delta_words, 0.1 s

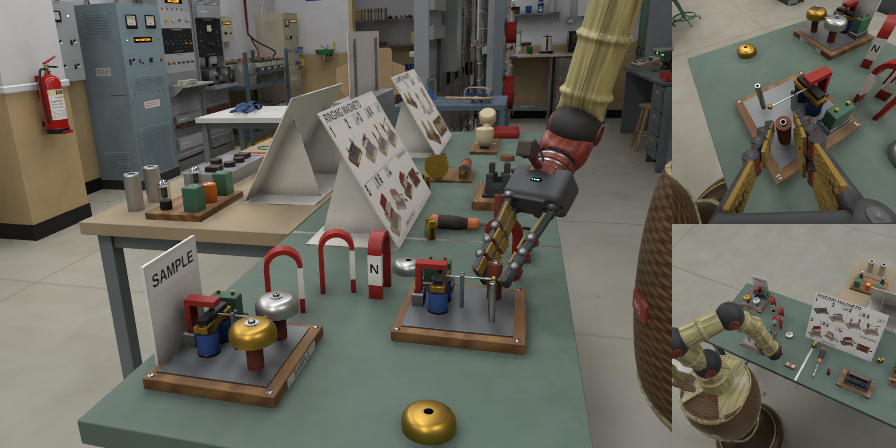R 222 338 800, -56 64 -52, -68 0 74, 28. Base. Camera 400, -1 31 95, 100 5 0

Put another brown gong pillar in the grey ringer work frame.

R up 4 tipaway 0 open 7 B500500500
